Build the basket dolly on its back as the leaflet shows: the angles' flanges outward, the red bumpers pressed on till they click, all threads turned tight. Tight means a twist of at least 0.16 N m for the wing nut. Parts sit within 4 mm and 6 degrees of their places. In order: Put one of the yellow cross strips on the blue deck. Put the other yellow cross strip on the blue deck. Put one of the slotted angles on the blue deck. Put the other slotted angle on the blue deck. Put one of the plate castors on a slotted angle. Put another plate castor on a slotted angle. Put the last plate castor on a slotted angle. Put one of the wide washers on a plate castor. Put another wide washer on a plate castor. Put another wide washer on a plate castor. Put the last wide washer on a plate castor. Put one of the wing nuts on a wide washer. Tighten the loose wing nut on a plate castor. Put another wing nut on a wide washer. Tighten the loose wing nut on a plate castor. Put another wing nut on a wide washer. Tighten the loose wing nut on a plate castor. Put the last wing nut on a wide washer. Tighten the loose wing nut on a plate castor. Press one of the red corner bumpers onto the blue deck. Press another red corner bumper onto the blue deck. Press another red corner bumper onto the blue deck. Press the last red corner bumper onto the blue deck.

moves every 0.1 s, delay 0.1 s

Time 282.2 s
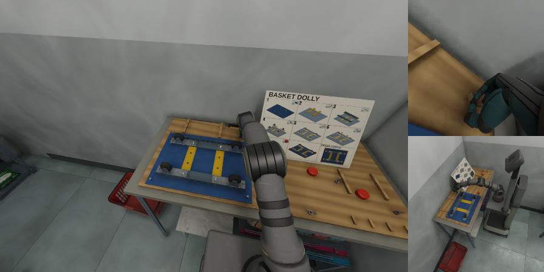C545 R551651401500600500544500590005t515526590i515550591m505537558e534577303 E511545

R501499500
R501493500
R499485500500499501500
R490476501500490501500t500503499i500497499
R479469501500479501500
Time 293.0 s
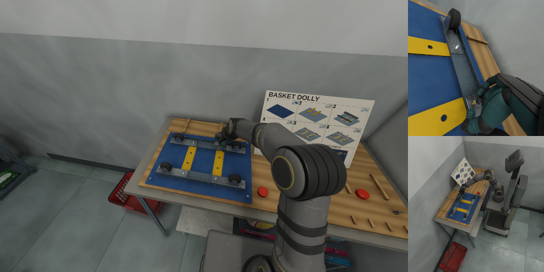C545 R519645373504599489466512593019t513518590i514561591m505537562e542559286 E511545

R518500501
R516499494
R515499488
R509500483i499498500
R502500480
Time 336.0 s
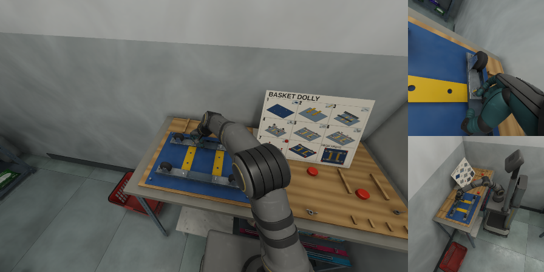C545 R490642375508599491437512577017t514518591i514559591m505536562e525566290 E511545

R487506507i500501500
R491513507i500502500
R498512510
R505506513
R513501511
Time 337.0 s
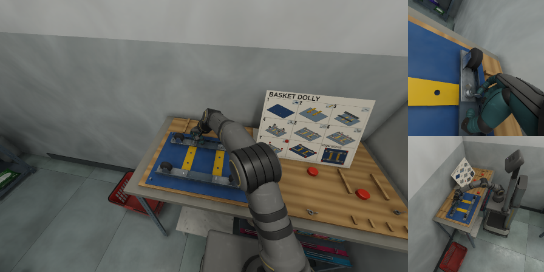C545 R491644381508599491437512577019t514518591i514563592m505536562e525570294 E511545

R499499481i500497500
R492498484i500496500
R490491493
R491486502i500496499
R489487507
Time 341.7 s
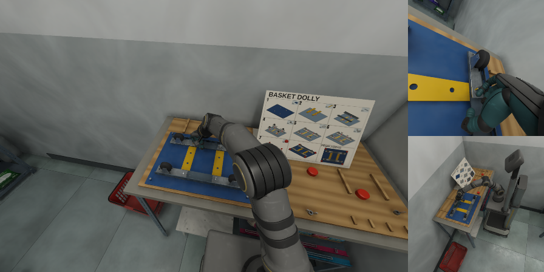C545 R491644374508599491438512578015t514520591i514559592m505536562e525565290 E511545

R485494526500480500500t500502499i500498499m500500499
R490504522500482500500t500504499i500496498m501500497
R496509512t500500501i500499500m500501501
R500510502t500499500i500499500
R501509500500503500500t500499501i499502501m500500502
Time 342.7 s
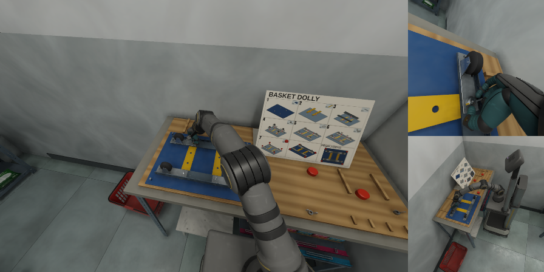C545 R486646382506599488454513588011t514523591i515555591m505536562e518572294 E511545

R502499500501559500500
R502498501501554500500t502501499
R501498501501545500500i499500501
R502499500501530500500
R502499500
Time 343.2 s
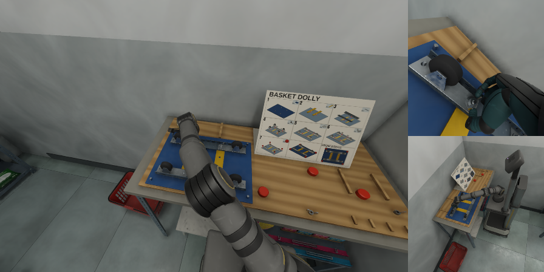C545 R485645382496599489536512593011t510522591i516556592m505536562e501580287 E511545

hold
Rt509502498i498500500
Rt510502498
R503499500499499500500t513501498i497501500
R504499500499489500500t514501498
R504498500499477500500t516501498
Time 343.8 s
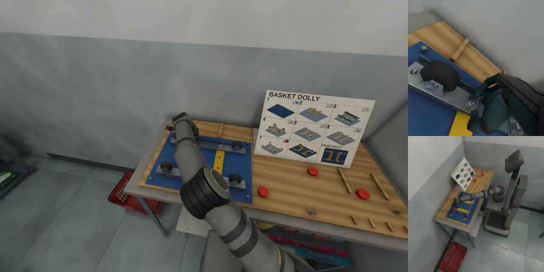C545 R485645382495599490545511588011t507522591i516556592m505536562e499583287 E511545

R504498500500469500500t516501497i496502500
R504495500500468500500t515502497
R505486500500478500500t514502497
R509475500501490500500
R524469499502499500500t507502497e510483491
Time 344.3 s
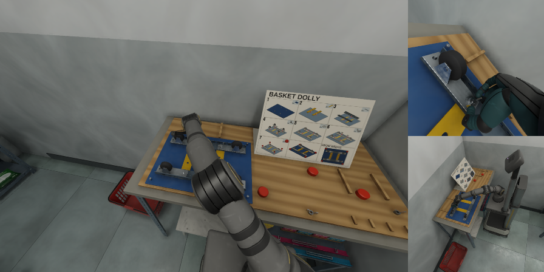C545 R486645381500599488507512599013t518522590i514558592m505536562e506575287 E511545

R543473496502503500500t498500500
R558478493502503500500t493499502i500498499
R568482491501503500500t492499502
R573485490501502500500t492499502
R574487488501502500500
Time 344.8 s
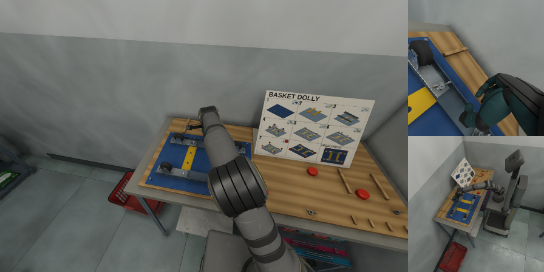C545 R504633380500600492508508599012t519523590i514557591m505536562e514565282 E511545

R574489487501502500500
R574491485501502500500t499500500
R574493484
R574494483501501499500
R574495482501501499500
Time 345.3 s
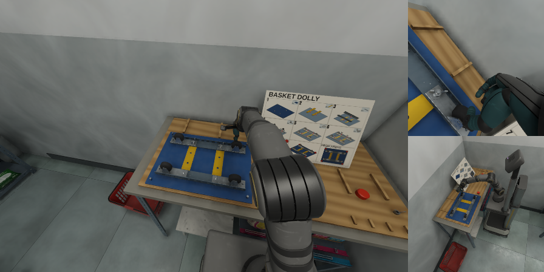C545 R537629374499600494511506599012t514522591i514557591m505536562e530556276 E511545

R574496480501502500500
R573496479
R573497478501502500500
R572498477e516500500
R572499475e515501504
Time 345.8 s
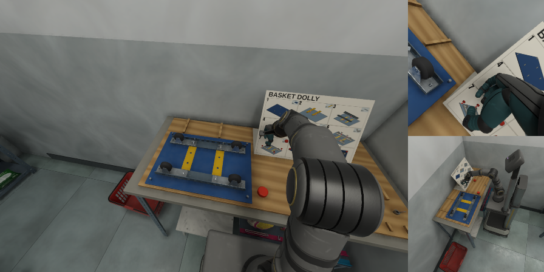C545 R570627365499600495513505599012t514522591i514557591m505536562e541553273 E511545

R571500474501501499500e516503507
R571500472
R570501471
R569502469501501500500
R568503468
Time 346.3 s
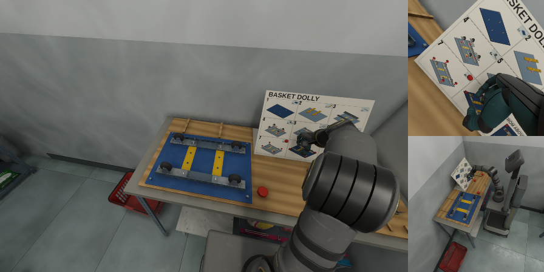C545 R602627353500600497514503599012t514522591i514557591m505536562e549554275 E511545

R568504466
R567504464500501499500
R566505462501502499500
R564507460
R562508459e540523506
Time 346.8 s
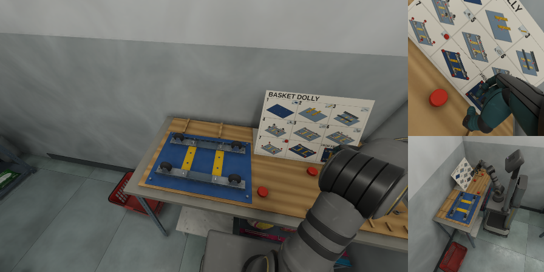C545 R632629337500600498516502599012t514522591i514557591m505536562e563560281 E511545

R560509456501501500500
R559510454
R557513452501501499500
R553515451501502499500
R546517452
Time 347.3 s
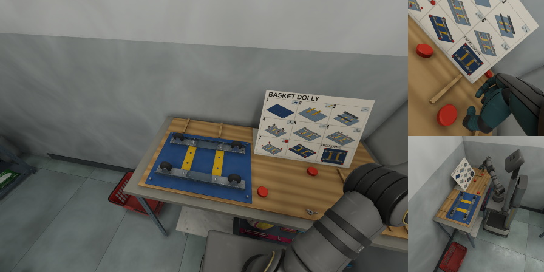C545 R659633317500600499517501598012t514522591i514557591m505536562e582571280 E511545

R538519456
R525521469
R513521483
R504514494
hold
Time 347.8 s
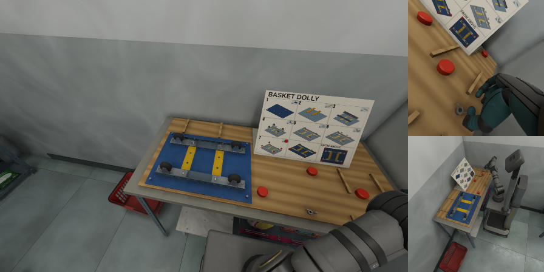C545 R675642300500600500519500598012t514522591i514557591m505536562e595583272 E511545

R500501500500501500500
hold
hold
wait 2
R499500501
R498500501
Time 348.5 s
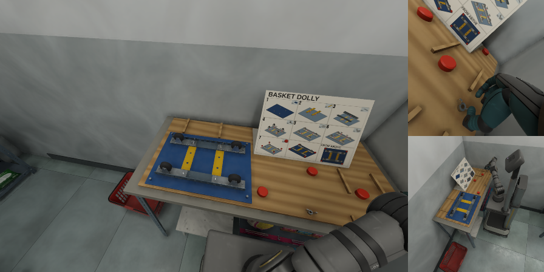C545 R675643299500600500519500598012t514522591i514557591m505536562e596584272 E511545

hold
hold
hold
R499510501500499500500
R499519501500498500500
R499522501
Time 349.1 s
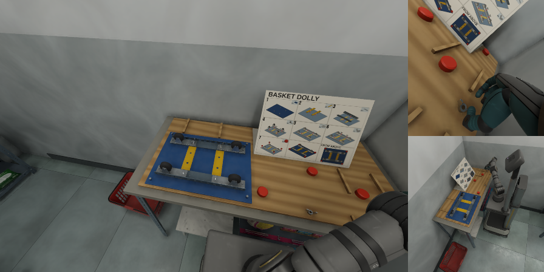C545 R675644300500600500519500598012t514522591i514557591m505536562e596583273 E511545

R500517500
R500510500
hold
hold
R499500501
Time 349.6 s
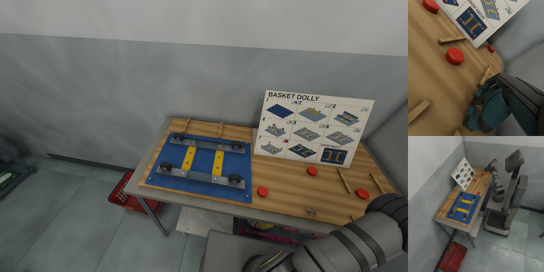C545 R674651300500600500518500598012t514522591i514557591m505536562e597586273 E511545

hold
hold
Rt500503500i500498500
Rt500505500i500495500
hold
Ri500495500
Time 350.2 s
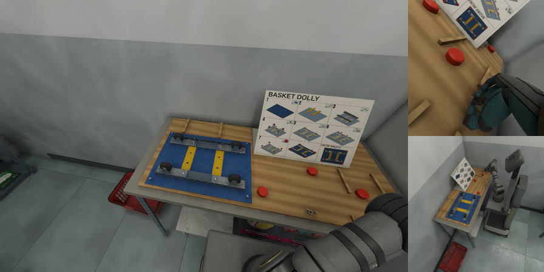C545 R674651300500600500518500598009t514524591i514555591m505536562e597586273 E511545

Ri500495500
Rt500501500i500495500
Rt500499499i500499499
Rt501502498i501498498m500500498
R500500500m500500497
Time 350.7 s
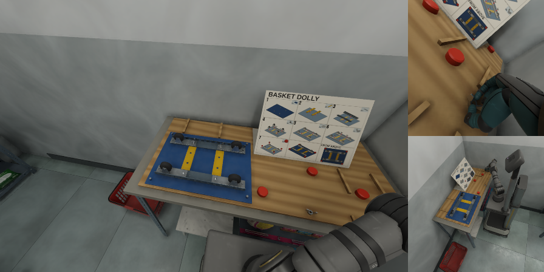C545 R674651300500600500518500598005t514526591i515550592m505536562e597586273 E511545

Rt501504499i501496499
Rm500500497
Rt500502499i500497499m500500497
Rt500502499i500498499
Rm500501499
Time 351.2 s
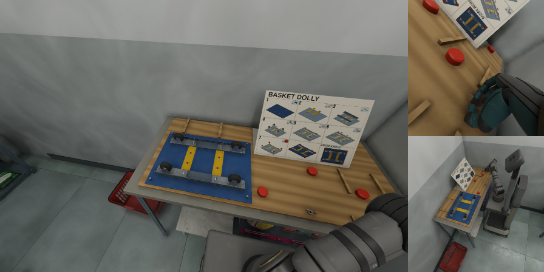C545 R674651300500600500518500598005t515526590i515550592m505536557e597586273 E511545

R500499501
R500493501
R498486501
R490481503500497500500e491488505
R478480506500494500500e484480508
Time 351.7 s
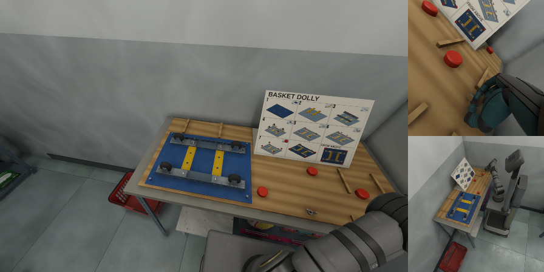C545 R674648300500600500518500598005t515526590i515550592m505537557e596585273 E511545

R462480510500491500500
R450481512500489500500
R441483514500488500500
R438485515500488500500t500503499i500497499
R437487515500488501500m500500499
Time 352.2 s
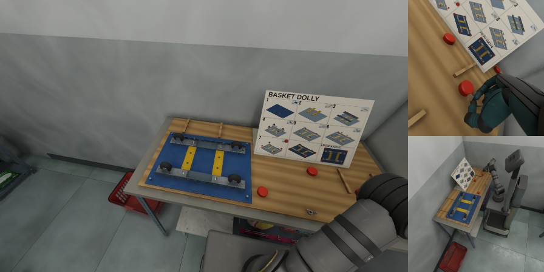C545 R655640305501600501503499600005t515526590i515550592m505537557e585571276 E511545

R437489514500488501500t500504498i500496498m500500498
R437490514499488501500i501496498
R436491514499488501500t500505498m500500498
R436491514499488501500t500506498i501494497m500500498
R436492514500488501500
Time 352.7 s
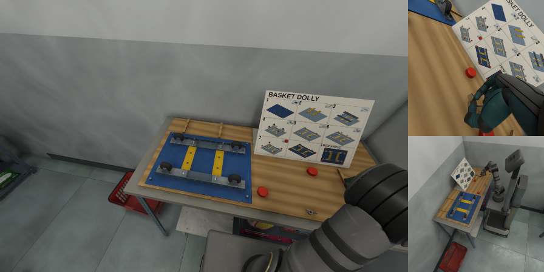C545 R627635311501600500485500599005t515526590i515550592m505537554e566557271 E511545

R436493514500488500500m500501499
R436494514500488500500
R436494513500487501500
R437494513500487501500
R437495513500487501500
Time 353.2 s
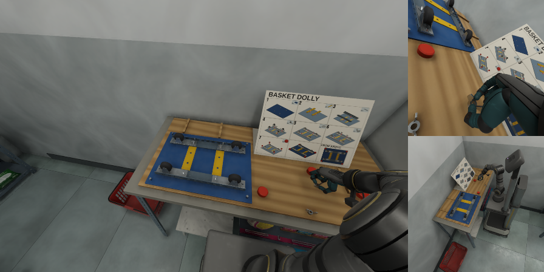C545 R598632317500600501467499594005t514526591i515550592m505538553e552550258 E511545

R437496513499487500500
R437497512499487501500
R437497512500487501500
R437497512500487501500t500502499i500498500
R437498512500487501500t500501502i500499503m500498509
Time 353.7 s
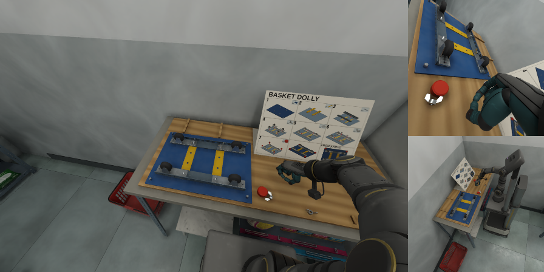C545 R569631323500600500448500586000t515532588i516544589m505538553e544549246 E511545

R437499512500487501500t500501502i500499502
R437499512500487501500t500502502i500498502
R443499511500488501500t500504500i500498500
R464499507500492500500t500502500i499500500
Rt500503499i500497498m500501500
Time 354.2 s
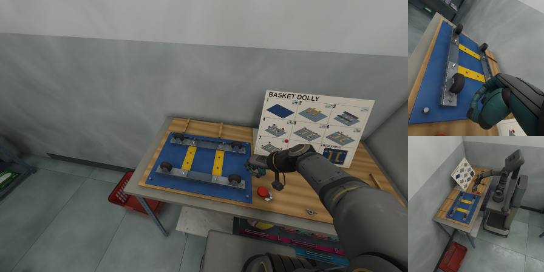C545 R542630328500600500433500574000t515534591i516543592m505536562e543549243 E511545

Rm500500498
hold
Rm500500498
R500498500t500499499i500501499
R500496500t500493500i499509500m500500501
Rt500489500i498513500m500500502
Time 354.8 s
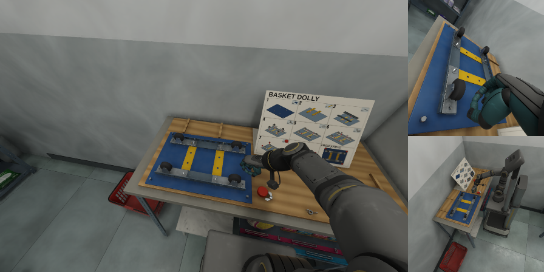C545 R540630328500600500431500573000t514533590i516544591m505536560e543549243 E511545

R501498501i499512500
Rt500494500m500500502
Rt500497500
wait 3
R501500500
hold
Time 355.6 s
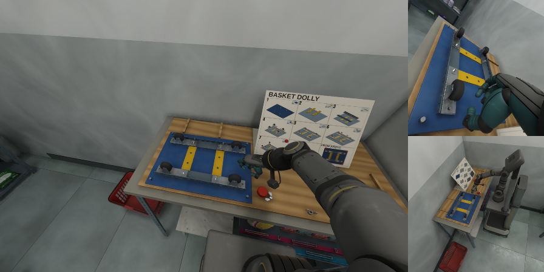C545 R540629328500600500431500573012t514522590i515557591m506536562e543549242 E511545

hold
R513501496
R527501491
R543499486
R554496483
R561491484
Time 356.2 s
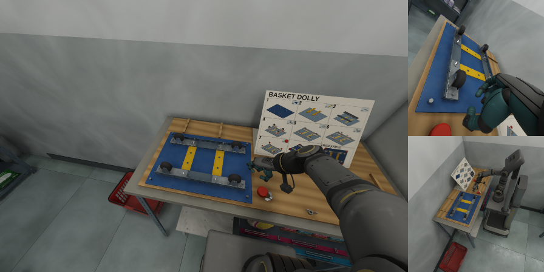C545 R550629324500600500431500573012t514522590i515557591m506536563e543549242 E511545

R564488486
R565486489
R565486491
R558490493
R548496494
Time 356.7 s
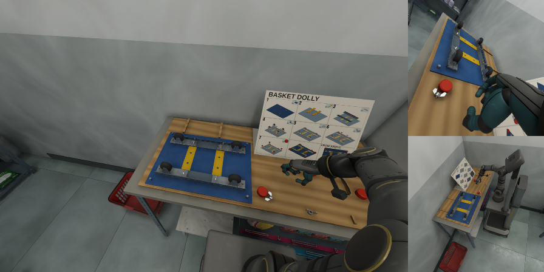C545 R578624318500600500431500573012t514522591i515557591m506536563e546549249 E511545

R531506497
R516513499
R506511500
R502506500
hold
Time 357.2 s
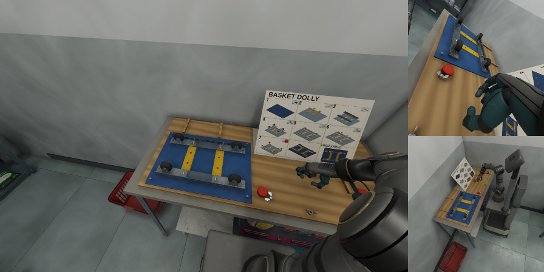C545 R589626317500600500431500573012t514522591i515557591m506536563e551550258 E511545

hold
hold
B500499500
B500492500
B500480500
R502500500 B500466500
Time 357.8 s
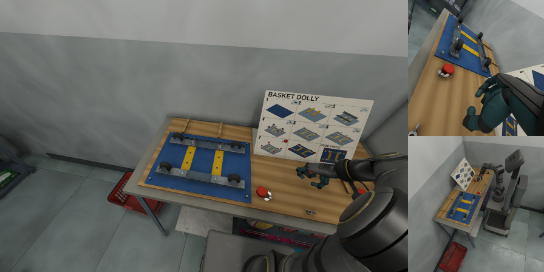C545 R589626317501600500431500573012t514522591i515557591m506536563e551550258 E511545

B500454501
B500445501
B500440501
B500438501
B500441501
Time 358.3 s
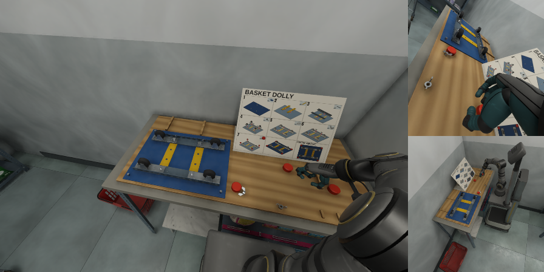C545 R589627317500600500431500573012t514522591i515557591m506536563e547550259 E511545

B500448500
B500458500
B500470500
B500484501
hold
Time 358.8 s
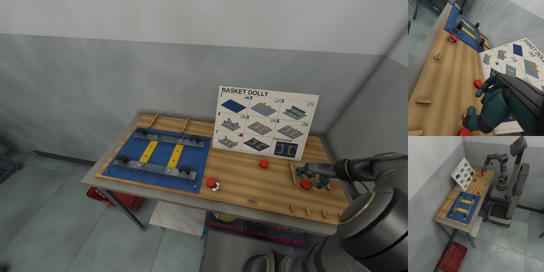C545 R589627317500600500431500573012t514522591i515557591m506536563e549550258 E511545

hold
hold
hold
R503500500
R512497496
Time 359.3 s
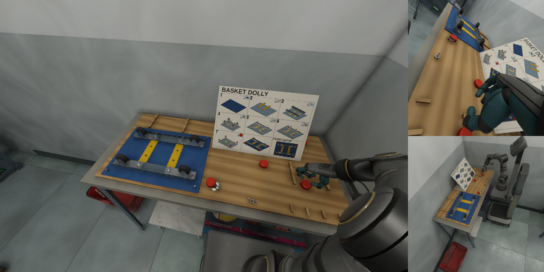C545 R589627317500600500431500573012t514522591i515557591m506536563e551550258 E511545

R522494492
R531490491
R531489494
R523498497
R513510499
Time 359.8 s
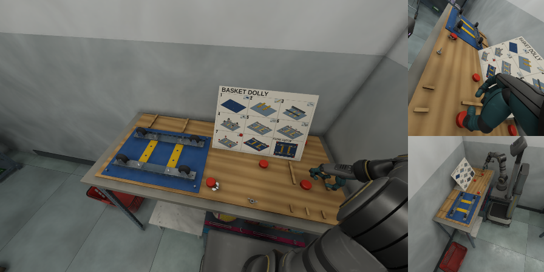C545 R599623314500600500431500573012t514522591i515557591m506536563e554551262 E511545

R505512500
R502508500
hold
hold
hold
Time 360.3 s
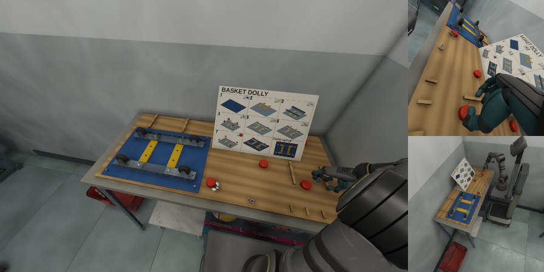C545 R601627314500600500431500573012t514522591i515557591m506536563e556552265 E511545

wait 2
R490497499500489500500
R478496497500477500500
R464499494500465500500
R454504491500458500500
R447510489500454500500
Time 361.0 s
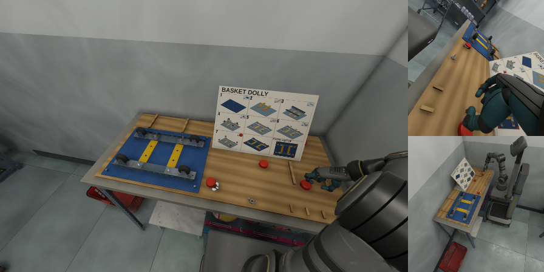C545 R593626312500600500413500549012t514522591i515557591m506536563e555552264 E511545

R443513488499453500500
R440515489499453501500
R438516492499453501500
R437516496500453501500
R438516499500453500500
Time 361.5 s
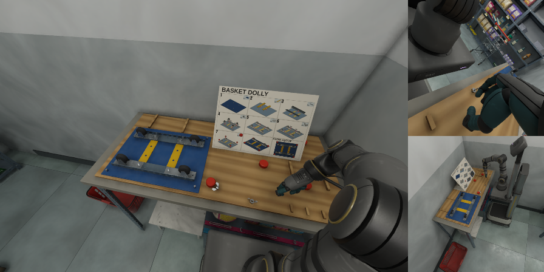C545 R566633308500600500402500478012t514522591i515557591m506536563e549550261 E511545

R443515504500455500500
R451516507499458500500
R467520507499469501500
R482522505500481501500
R494516503501491501500
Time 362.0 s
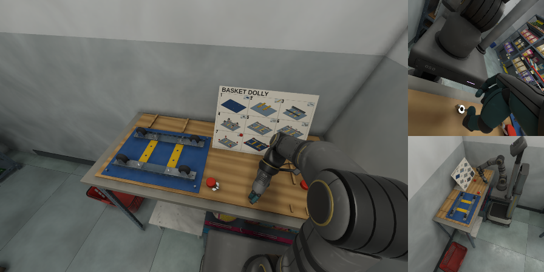C545 R544641309500600499434500425012t514522591i515557591m506536563e545551267 E511545

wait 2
R501500500
hold
R501501500
R502508499
R502517497499501500500
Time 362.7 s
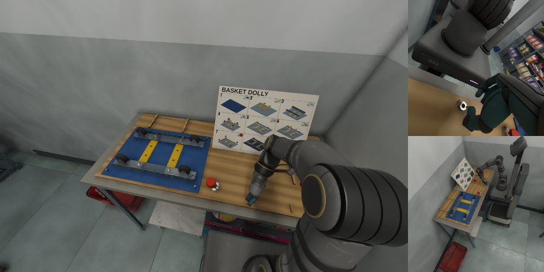C545 R543644310500600500437500422012t514522591i515557591m506536563e545552270 E511545

R502520497
R501518499
R501511500
hold
hold
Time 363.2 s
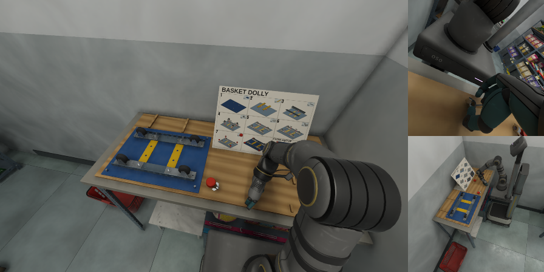C545 R544651309500600499437499422012t514522591i515557591m506536563e546553274 E511545

hold
Rt500503500i500498500
R500500500t500505500i500496500
Ri500496500
Ri500496500
Ri500496500
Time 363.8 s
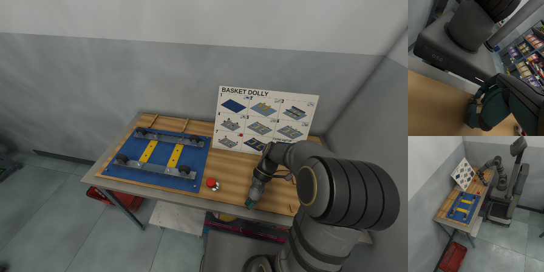C545 R544651309500600500437500423006t514526591i515553591m506536562e546553274 E511545

Rt500501500i500496500
Rt500502500i500495500
Rt500499500i500499500
Rt501501498i501498498m500500498
Rt501502498m500500497
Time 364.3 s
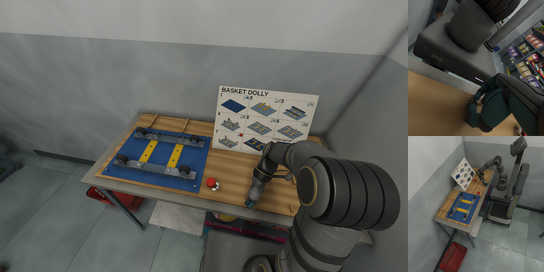C545 R544651309500600500437500422004t514526591i515550592m506536562e546553274 E511545

Rt501504498i501496499
Rt500505498i500496499m500500497
Rm500500497
Ri500495498
Rt501506498m500500497
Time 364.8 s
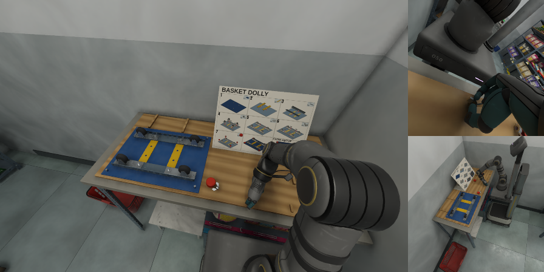C545 R544651309500600500437500422004t514526590i515550591m506536558e546553274 E511545

hold
R501499501
R501493501m500500498
R500486501500501500500
R494477505500509500500
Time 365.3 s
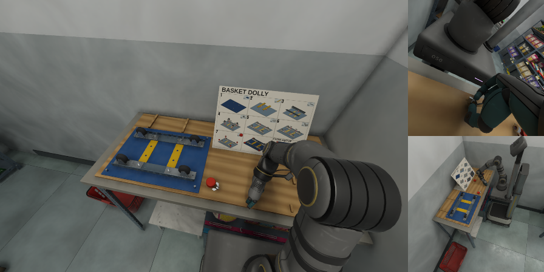C545 R544650309500600500437500423004t515527591i515550592m506536555e546553273 E511545

R486471511500519500500m500501499
R476473519499527500500
R467479525499531500500
R461485529499532500500
R459489529500531500500
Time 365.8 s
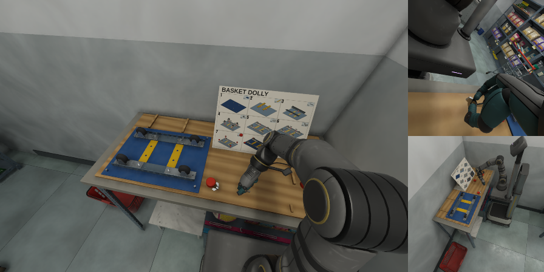C545 R534639316500600499415500448004t515527591i515550592m506537553e545551268 E511545

R458491528500530500500
R456492526500530501500
R455492525500530501500
R455492524500530501500
R455492523500530500500
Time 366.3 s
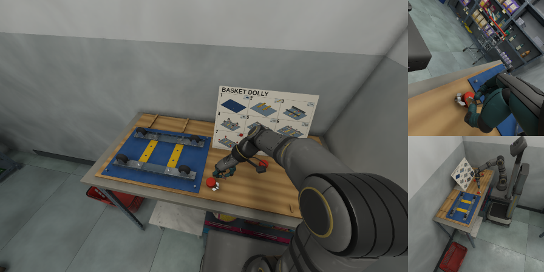C545 R515635328500600498400500492004t515527591i515550592m506537553e542551266 E511545

R454492522501529500500
R453491521501530501500
R453490519501530501500
R452489517501530501500
R452490515500531500500
